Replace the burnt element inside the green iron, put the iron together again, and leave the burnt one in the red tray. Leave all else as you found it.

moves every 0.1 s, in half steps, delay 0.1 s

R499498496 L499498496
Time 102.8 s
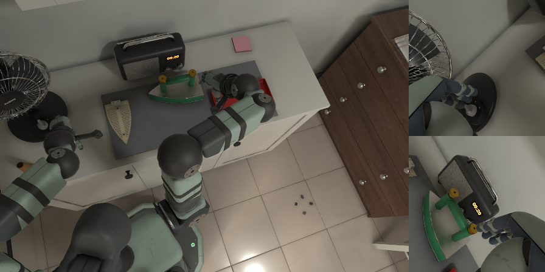C570 R523693351499600499445500583080t513490603i518589604m503590605r489590602e501636284 L417712321500600500555500417081t513510603i518411604m503411605r489410602e409641239

R499492496 L499494496
R499480498e501482502 L499480498e501482502
R501464497e501464502 L499464498e501464502
R501450497e501454502 L501450497e501454502
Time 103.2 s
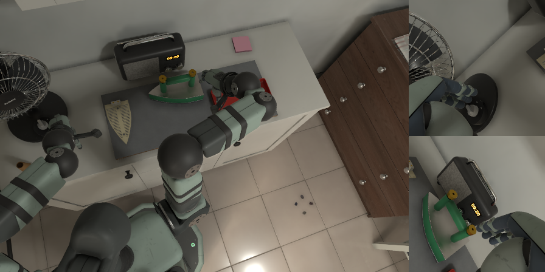C570 R523689351499600499445500583080t513490603i518589604m503590605r489590602e501633284 L417708321500600500555500417081t513510603i518411604m503411605r489410602e409638238

R499444496e504456499 L500446496e502456499
R499450496e502458499 L499450496e502458499
R499458496e501460502 L499458496e501460502
R499460498e499460503 L499462498e499460503
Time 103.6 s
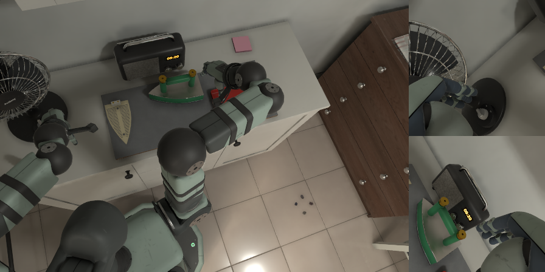C570 R523679351499600499445500583080t513490603i518589604m503590605r489590602e502623283 L417698321500600500555500417081t513510603i518411604m503411605r489410602e409628238

R499468498e496460506 L499470498e498462507
Re496476506 L499484498e498476507
hold
hold
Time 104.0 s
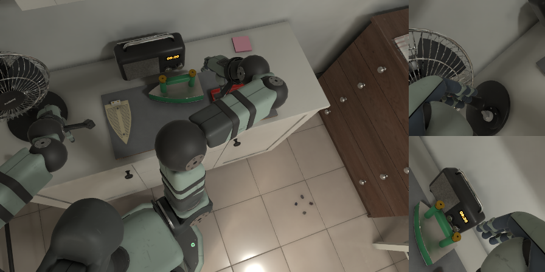C570 R523675351499600499445500583080t513490603i518589604m503590605r489590602e501618284 L417694321500600500555500417081t513510603i518411604m503411605r489410602e409623239

hold
hold
hold
B500495497
B499485491
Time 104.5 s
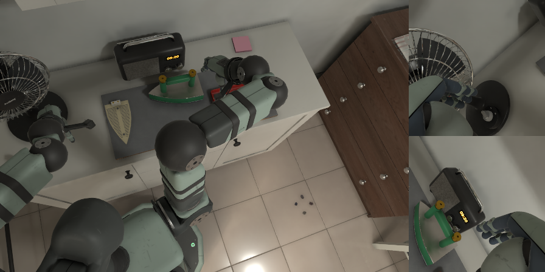C570 R524675351500600499445500584080t513490603i518589604m503590605r489590602e502618284 L418694321500600500555500417081t513510603i518411604m503411605r489410602e410623239

B499474485
B499464479
B498455474
B497448470
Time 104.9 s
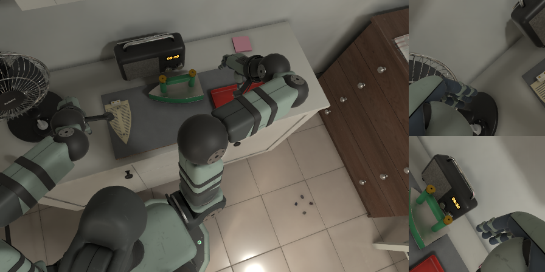C570 R544675355500600499450500587080t513490603i518589604m503590605r489590602e518618290 L436694332500600500550500413081t513510603i518411604m503411605r489410602e423623250

B496443467
B496441465
B496441465
B497441465
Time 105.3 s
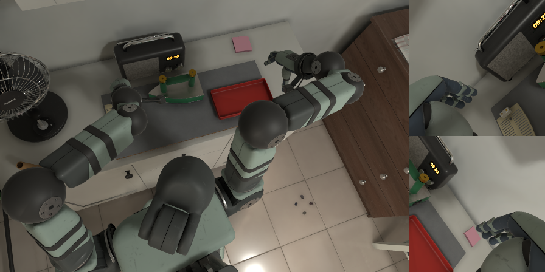C570 R579675359499600499459500591080t513490603i518589604m503590605r489590602e546618297 L470694347500600500541500409081t513510603i518411604m503411605r489410602e448623267

B497444467
B497450470
B498456474
B499464479
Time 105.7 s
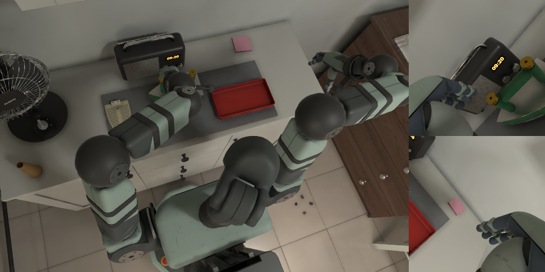C570 R611675360499600499467500595080t513490603i518589604m503590605r489590602e572618300 L501694357499600500533500405081t513510603i518411604m503411605r489410602e471623279

B499475485
B499486492
hold
hold
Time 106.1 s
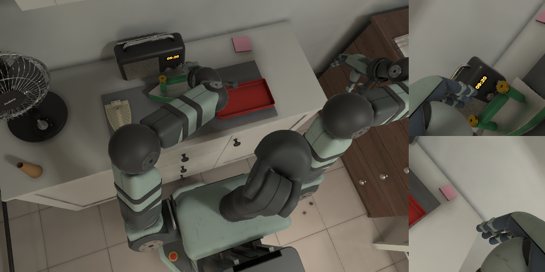C570 R621675359499600499470500595080t513490603i518589604m503590605r489590602e580618301 L511694360499600500530500405081t513510603i518411604m503411605r489410602e479623283

hold
hold
hold
hold
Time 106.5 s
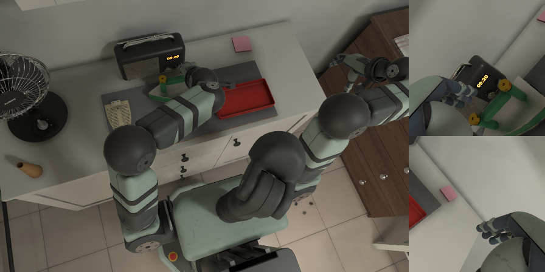C570 R620675359499600499470500595080t513490603i518589604m503590605r489590602e580618301 L510694360500600500530500405081t513510603i518411604m503411605r489410602e479623283

hold
hold
R497498497
R497500499
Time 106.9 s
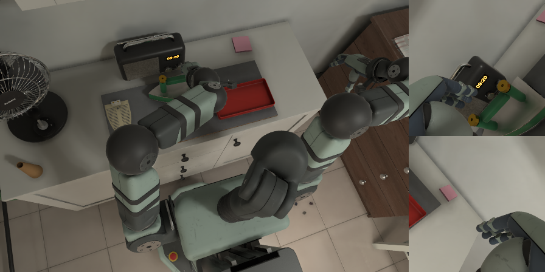C570 R620675359499600499470500595080t513490603i518589604m503590605r489590602e580618301 L510694360500600500530500405081t513510603i518411604m503411605r489410602e479623283

R497504503500498500500
R493508511501496502500
R486514520501494502500e509502507
R480520527501494502500e510502509
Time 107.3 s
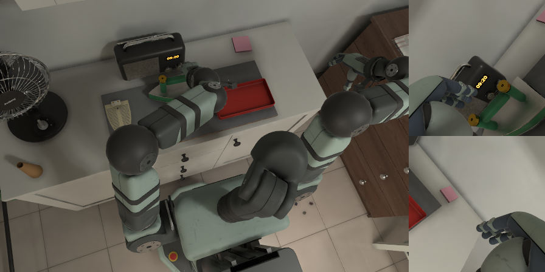C570 R619677362498600499468500595080t513490603i518589604m503590605r489590602e581618303 L510694360500600500530500405081t513510603i518411604m503411605r489410602e479623283

R474526533501492504500e512504515
R468534540500488506500e516506520
R462540546500486506500e517508521
R453542550502486506500e517508523
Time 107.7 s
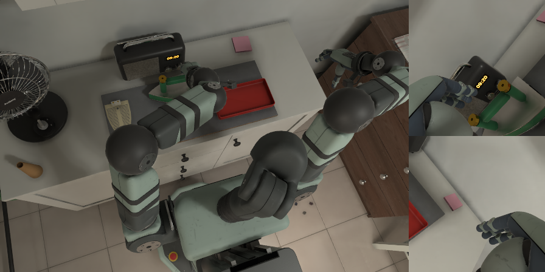C570 R612684371494600499460498592080t513490603i518589604m503590605r489590602e584620306 L510694360500600500530500405081t513510603i518411604m503411605r489410602e479623283

R443546552503486507500e517510523
R432548551505484509500e521512526
R424548552506482511500e521514528
R416546549506482511500e521514528
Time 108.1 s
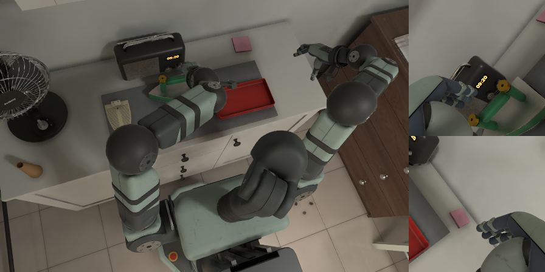C570 R598695383488599501450493586080t513490603i518589604m503590605r489590602e588622311 L510694360500600500530500405081t513510603i518411604m503411605r489410602e479623283

R406544546508482510500e523516528
R396540541509480512500e523516528
R387534536511480513500e524518529
R384526531512482515500e523520528
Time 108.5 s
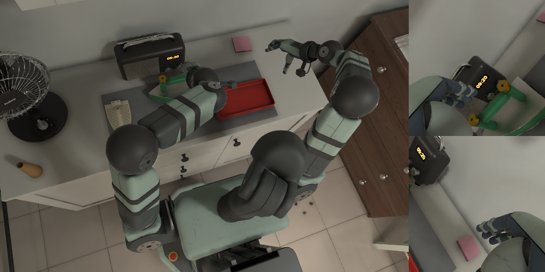C570 R577704392479598504439484578080t513490603i518589604m503590605r489590602e593625317 L510694360500600500530500405081t513510603i518411604m503411605r489410602e479623283

R383518523512486515500e524520525
R386510515511488511500e523518521
R393502506507494508500e522514518
R408498499501500504500e521512511
